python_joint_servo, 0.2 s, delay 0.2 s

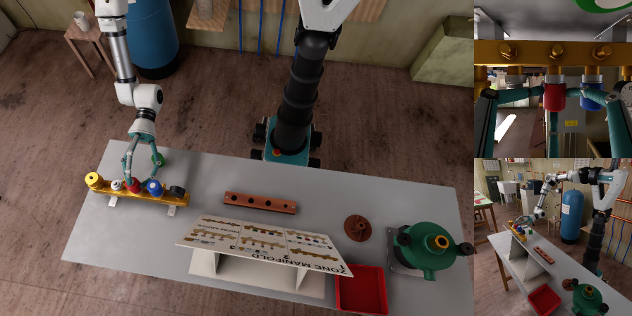R joints 62 79 -123 86 -85 -50 116, 557 -486 118, 98 8 -18, 2 87 49, 38, tips 0 -22 197, 17 19 198, -24 15 199. Torso joints 472. Base. Camera 825 -107 947, -44 -9 -89, -18 98 -2
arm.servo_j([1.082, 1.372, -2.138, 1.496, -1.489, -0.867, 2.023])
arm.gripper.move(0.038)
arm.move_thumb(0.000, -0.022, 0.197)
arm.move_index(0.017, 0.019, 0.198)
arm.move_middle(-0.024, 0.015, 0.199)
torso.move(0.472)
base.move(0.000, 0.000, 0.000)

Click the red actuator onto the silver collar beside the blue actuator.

arm.servo_j([1.105, 1.407, -2.126, 1.543, -1.495, -0.803, 2.013])
arm.gripper.move(0.039)
arm.move_thumb(0.000, -0.023, 0.197)
arm.move_index(0.018, 0.019, 0.198)
arm.move_middle(-0.025, 0.016, 0.199)
